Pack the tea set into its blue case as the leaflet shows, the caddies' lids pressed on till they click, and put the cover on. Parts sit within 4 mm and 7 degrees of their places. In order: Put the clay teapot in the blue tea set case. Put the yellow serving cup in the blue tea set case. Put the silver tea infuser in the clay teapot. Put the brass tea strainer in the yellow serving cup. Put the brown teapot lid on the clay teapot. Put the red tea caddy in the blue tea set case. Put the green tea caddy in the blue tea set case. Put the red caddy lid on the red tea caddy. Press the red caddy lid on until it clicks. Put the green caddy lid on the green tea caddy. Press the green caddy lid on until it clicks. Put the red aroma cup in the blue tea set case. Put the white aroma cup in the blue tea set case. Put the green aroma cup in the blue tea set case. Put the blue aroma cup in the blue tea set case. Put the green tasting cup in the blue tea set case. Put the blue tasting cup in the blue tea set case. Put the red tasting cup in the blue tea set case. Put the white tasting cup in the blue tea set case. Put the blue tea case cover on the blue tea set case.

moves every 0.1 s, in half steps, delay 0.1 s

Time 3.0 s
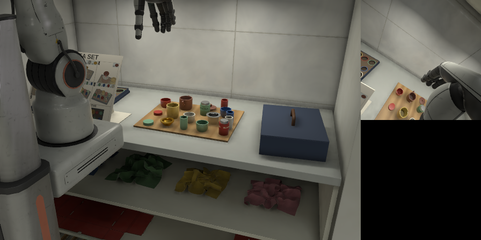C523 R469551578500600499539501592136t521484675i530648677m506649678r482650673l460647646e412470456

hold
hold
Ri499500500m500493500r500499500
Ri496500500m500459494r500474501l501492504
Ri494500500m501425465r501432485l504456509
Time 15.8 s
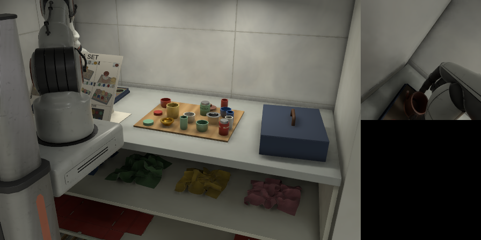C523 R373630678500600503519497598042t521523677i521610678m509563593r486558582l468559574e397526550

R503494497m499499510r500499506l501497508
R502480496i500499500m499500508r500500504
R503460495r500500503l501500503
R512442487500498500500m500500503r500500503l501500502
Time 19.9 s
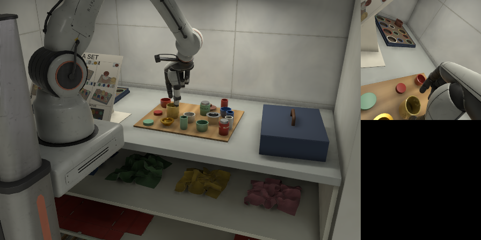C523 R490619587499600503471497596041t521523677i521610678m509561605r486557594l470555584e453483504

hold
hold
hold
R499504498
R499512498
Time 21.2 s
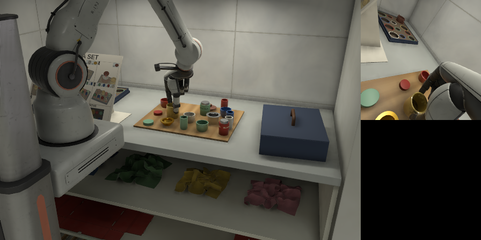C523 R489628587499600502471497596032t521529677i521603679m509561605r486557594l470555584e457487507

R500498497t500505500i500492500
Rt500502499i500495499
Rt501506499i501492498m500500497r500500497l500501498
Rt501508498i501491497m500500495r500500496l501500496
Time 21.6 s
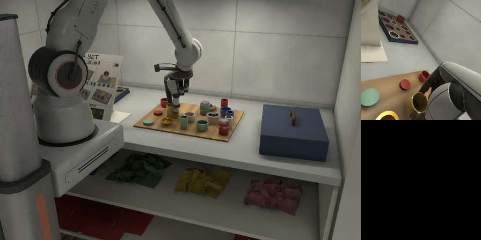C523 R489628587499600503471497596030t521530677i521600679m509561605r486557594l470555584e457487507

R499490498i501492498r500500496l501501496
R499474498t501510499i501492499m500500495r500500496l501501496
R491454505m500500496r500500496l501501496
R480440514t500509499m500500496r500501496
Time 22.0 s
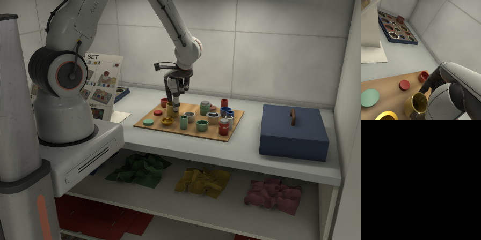C523 R489623587499600503471497596029t522531677i522600678m509562598r486557587l470557578e454484505

R462438532i501491498m500500496r500501496l500501497
R440448550m500500496r500501496l500501497
R427460562m500500496r499501496l500501497
R420470567m500501496l500501497
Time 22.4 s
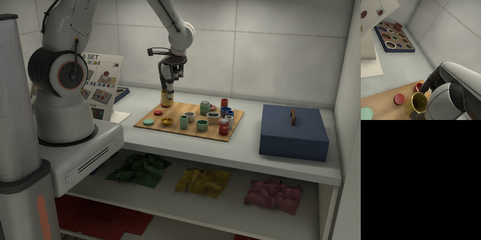C523 R479613596499600502471497596029t521531677i522599678m509562593r486558583l470558575e445480504

R419478568r499502498
R419486568
R417490570m500502499r500502499l500501499
R417494570
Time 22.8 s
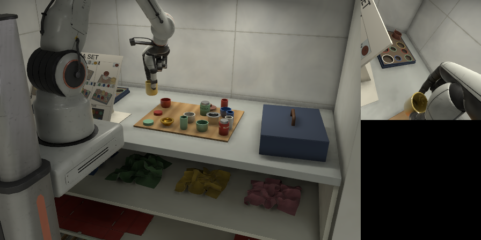C523 R462609611500600501471499596029t521531677i522599678m509563590r486559580l469559573e439481509

R417494570
R420496567
R419496568
R419498568
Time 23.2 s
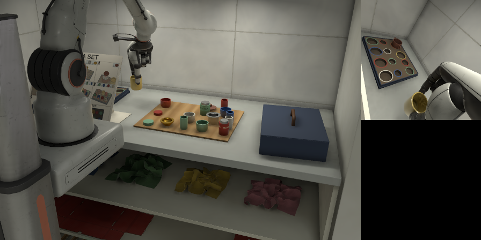C523 R442609629500600501471499596030t521531677i522599678m509564589r486560580l469560572e433484517

R419496571
R420496570
R419498571
R419500568
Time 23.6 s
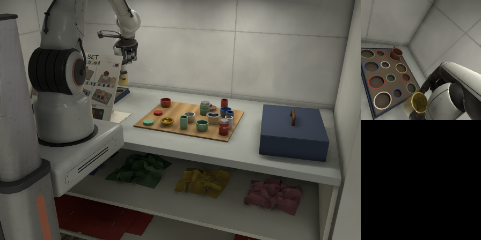C523 R424609645500600501471499596030t521531677i522599678m509564589r486560580l469560572e427490526

R419504568
R420506570
R423514567
R423522567504500502500
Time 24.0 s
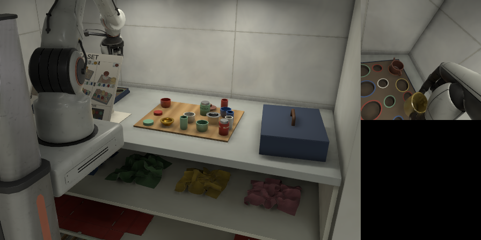C523 R408610658500600501471499596030t521531677i522599678m509564589r486560580l469560572e420500537

R432532559
R451540544
R468542527
R486536512
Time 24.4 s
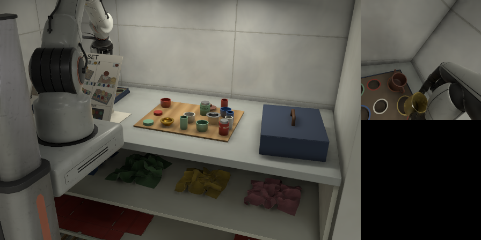C523 R395618670500600501470499596030t521531677i522599678m509564589r486560580l469560572e415511545

R498524504
hold
hold
hold
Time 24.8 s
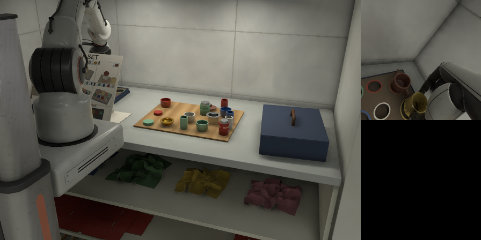C523 R393623671499600502471498596030t521531677i522599678m509564589r486560580l469560572e414513546

hold
hold
R505498496
hold
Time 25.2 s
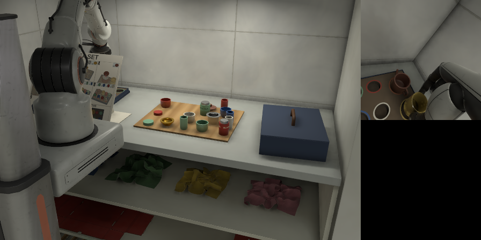C523 R394623671499600503471497596030t521531677i522599678m509564589r486560580l469560572e414513546

hold
hold
R502498499
R503502500
R501506502
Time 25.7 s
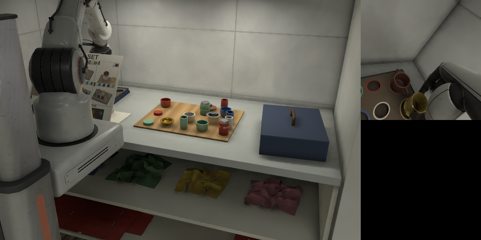C523 R394623672499600503471497596030t521531677i522599678m509564589r486560580l469560572e415514547

R500508500
R502508499
R502510496
R502510496
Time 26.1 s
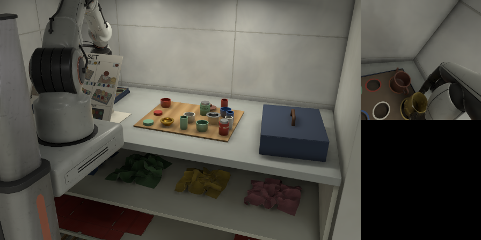C523 R394625672499600503471497596030t521531677i522599678m509564589r486560580l469560572e415515548

R500508497
R502508499t501507499i500492499r500501499
R502508499t500503500i500497500
R500496497t500501500i500501500r500499500
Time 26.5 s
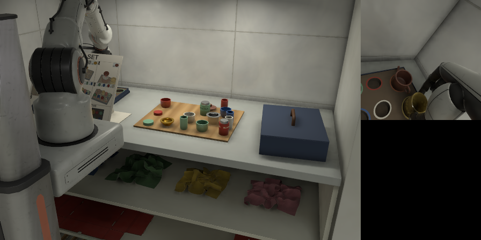C523 R394628672499600503471497596030t521530677i521599678m509564589r486561580l469560572e414516548

R500488497t500499500i501501500r500499500
Rt500499500i501502500
Rt500498500i500502500
Rt500496500i500505500m500500501r500500501l500500501
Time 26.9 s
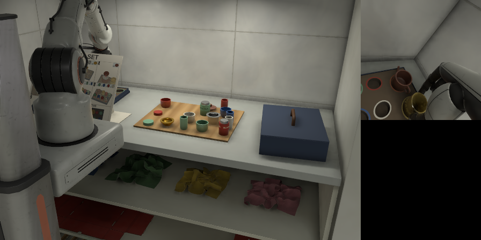C523 R394627672499600503471497596034t521528677i522602679m509564589r486560580l469560572e414516548

Rt500496500i500506500m500499507r500500505l500499502
Rt500503499i500499499m500497514r500497512l501497507
R502500499t500508499i499493499m500498514r500497512l502496512
R502502499t500502500i499499500m500500508r499499504l501498506
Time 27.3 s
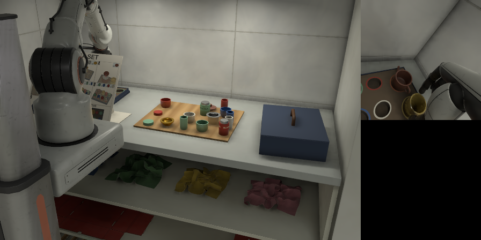C523 R394627672499600503471497596032t521529676i521603678m509561602r486557591l470556580e414516548

R500504497t500496500i500504500r500500503l500500502
R500504497t500495500i500505500m500500501r500500502l500500502
R500504497t500497500
R502502499
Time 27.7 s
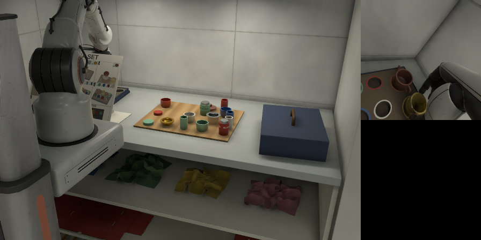C523 R394629672499600503471497596038t521525677i521606678m509562605r486557593l469556583e414517548

hold
Rt500501500
R502498496
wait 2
R500486497
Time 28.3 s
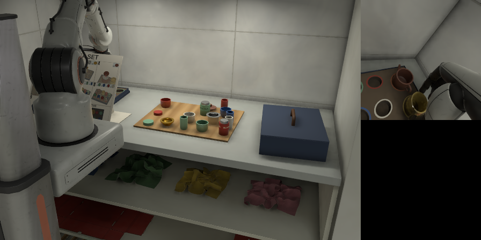C523 R394629672499600503471497596037t521526677i521607678m509562605r486557594l470555584e414517548

R502468496
R517454489t500495500i500505500
R539450475
R565458459
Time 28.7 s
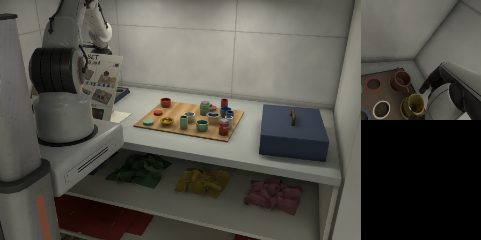C523 R398621670500600503471497596043t521522677i521611678m509562605r486557594l470555584e416511545

R581472447
R593486446
R597492447
R598496449
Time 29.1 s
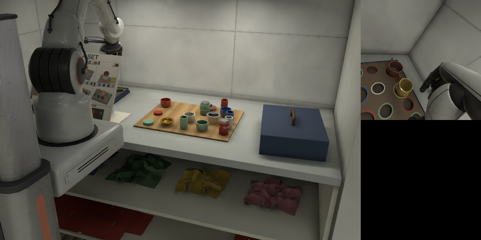C523 R414617660499600504471496596044t521521677i521612678m509562605r486557594l470555584e425501537

R601498449
R601500449
R602500448
R597500447
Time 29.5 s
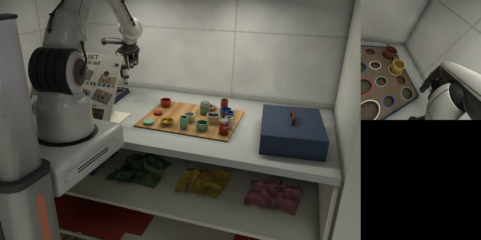C523 R438617648499600504471496596044t521521677i521612678m509562605r486557594l470555584e434496532

R598500446
R597500445
R596500443
R592500438
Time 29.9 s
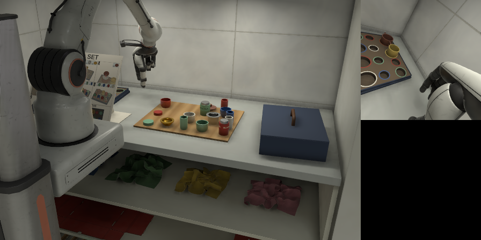C523 R457617638499600504471496596044t521521677i521612678m509562605r486557594l470555584e442493526

R592498436
R587500435
R585500431
R582500426
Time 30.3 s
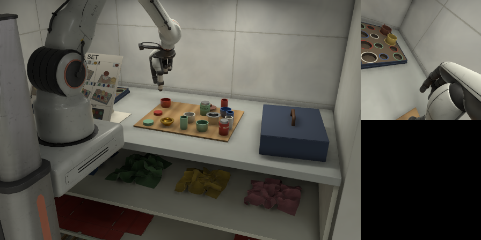C523 R478617622499600504471496596044t521521677i521612678m509562605r486557594l470555584e450491520

R580498425
R578500422
R578500422
R576500420
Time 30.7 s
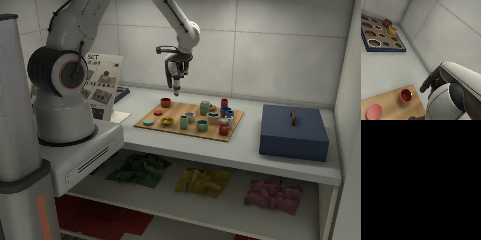C523 R495617606499600504471496596044t521521677i521612678m509562605r486557594l470555584e457490512

R576500420
R578500422
R576500423
R578504424
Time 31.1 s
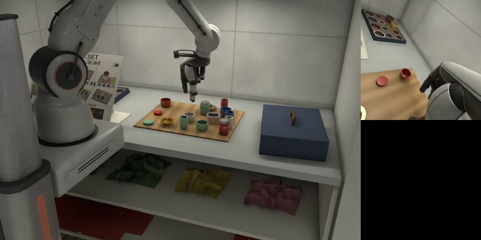C523 R512617589499600504471496596044t521521677i521612678m509562605r486557594l470555584e464490506

R577508427496500498500
R572514437
R558522448
R541526465
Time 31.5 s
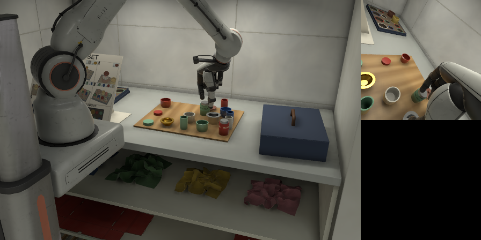C523 R528620575499600503471497596044t521521677i521612678m509562605r486557594l470555584e472494501

R521528482
R505520493
R499508498
hold
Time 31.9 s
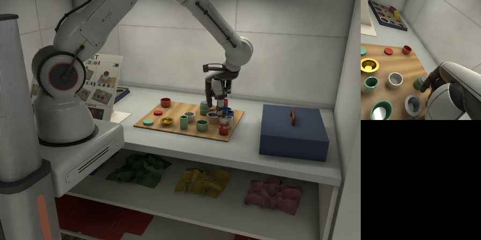C523 R531625573499600503471497596044t521521677i521612678m509562605r486557594l470555584e475497501

hold
hold
hold
R496496498
R494498500
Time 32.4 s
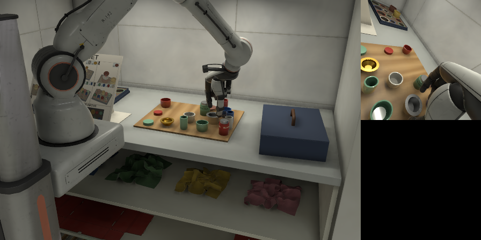C523 R530625573499600502471497596044t521521677i521612678m509562605r486557594l470555584e475497501

hold
hold
hold
R499504498
R497512500
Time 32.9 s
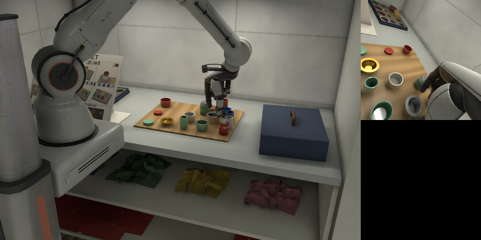C523 R530626573499600502471498596044t521521677i521612678m509562605r486557594l470555584e475497502

R497518500
R498520501
R500518500
R499512498
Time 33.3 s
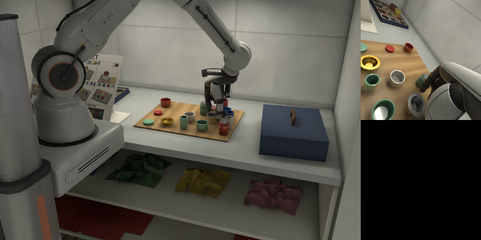C523 R530630573499600502471498596044t521521677i521612678m509562605r486557594l470555584e477499503

hold
hold
hold
Rt500505500i500497500
Rt500507500i500495500
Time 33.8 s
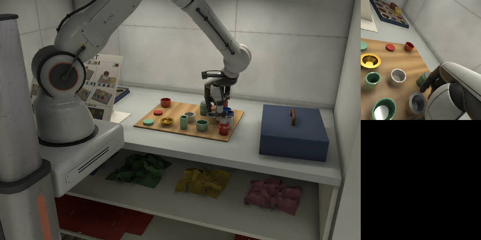C523 R530631573499600502471497596044t521521677i521612678m509562605r486557594l470555584e477499503

Ri500495500
Rt500505500i500495500
Rt500504500i500495500
Rt500504500i500495500
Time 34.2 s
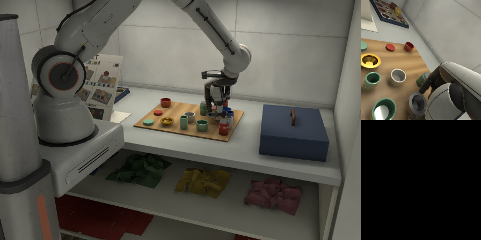C523 R530631573499600502471498596034t521529677i521605678m509562605r486557594l470555584e477499503

Rt500501500i500499500
Rt501504499i501496499m500500497r500501497l501500498
Rm500499495r500500496l501501496
Rt500505499i500495499r500500496
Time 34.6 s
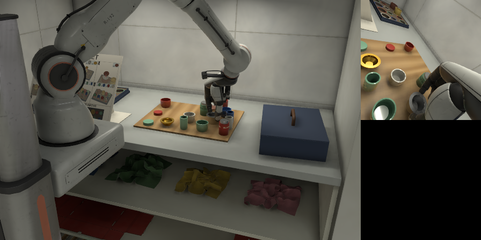C523 R530631573499600502471498596032t522529676i522604678m509561602r486557591l470556582e477499503

Rm500500495r500500496l500500496
Rr500501496l500501497
Rm500501497l500501497
R497496500m500501498r499501497
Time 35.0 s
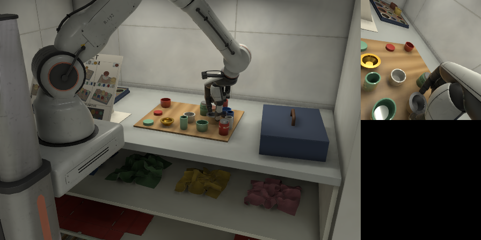C523 R530631573499600502471498596032t521530676i521604678m509562597r486558587l470557578e477499503

R497482500
R496466501
R484452509
R466446521
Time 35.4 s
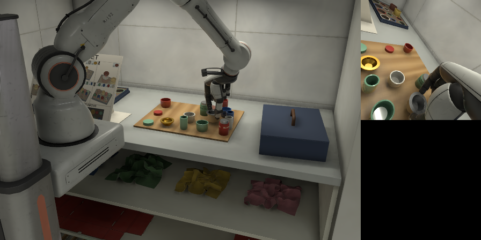C523 R529625574499600503471497596032t521530676i521604678m509562596r486558585l469557577e474496502

R444450539
R426462555
R418474564
R418482567
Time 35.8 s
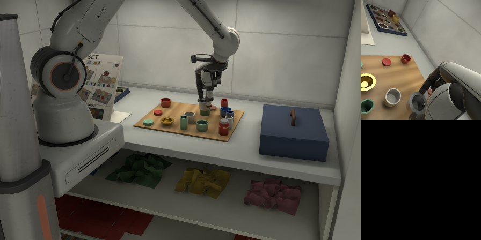C523 R517617584499600502471498596032t521530676i521604678m509562596r486558585l469557577e464490504

R419488568
R419492568
R420494570
R420498570
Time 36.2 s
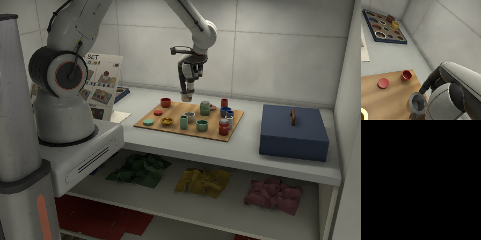C523 R499615599500600501471499596032t521530676i521604678m509562596r486558585l469557577e456488510

R422498568
R419498568
R418496567504500502500
R416496568
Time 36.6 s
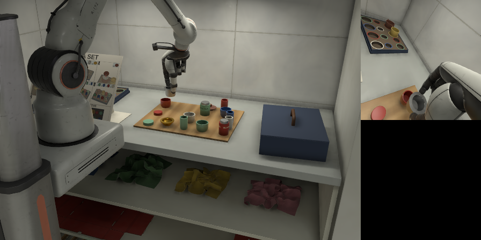C523 R482615614499600501471499596032t521530676i521604678m509562596r486558585l469557577e450488516

R416496565
R415498564
R414498559
R411496559
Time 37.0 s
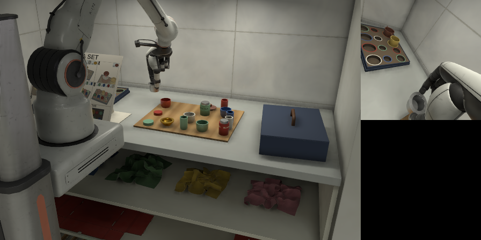C523 R461615631499600502471498596032t521530676i521604678m509562596r486558585l469557577e442490523

R410496555
R409496553
R408498549
R406496547
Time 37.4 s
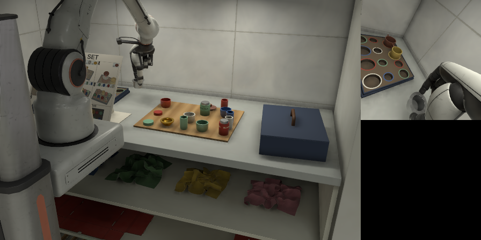C523 R444615641499600502471498596032t521530676i521604678m509562596r486558585l469557577e434493528

R405496546
R405496543
R403496543
R404496541
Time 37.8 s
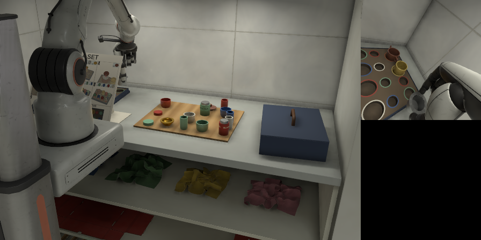C523 R420615653499600502471498596032t521530676i521604678m509562596r486558585l469557577e426496534

R403496543
R404496541
R405496543
R407496544
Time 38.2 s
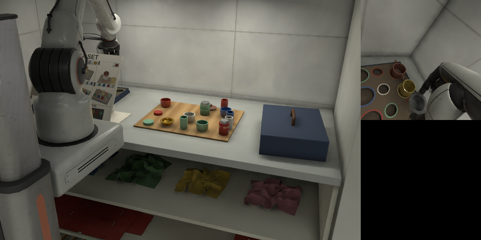C523 R401615661500600502471498596032t521530676i521604678m509562596r486558585l469557577e417503539

R407496544
R410496545
R424498540
R440500535
